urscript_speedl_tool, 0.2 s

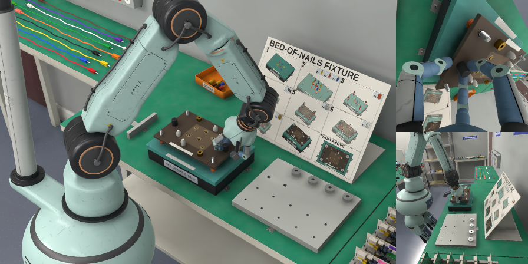R 21 1179 1341, -36 87 35, -66 -50 56, 21, tips 0 -27 145, 12 10 144, -10 8 146. Base. Camera 2081, -3 64 77, 100 5 0

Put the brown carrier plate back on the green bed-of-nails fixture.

speedl(in_tool([-0.003, -0.010, -0.004, 0.00, 0.00, 0.00]), a=5)
rq_move(232)
set_thumb([0.000, -0.123, 0.054])
set_index([0.134, 0.082, 0.100])
set_middle([-0.145, 0.092, 0.120])
set_base([0.000, 0.000, 0.00])
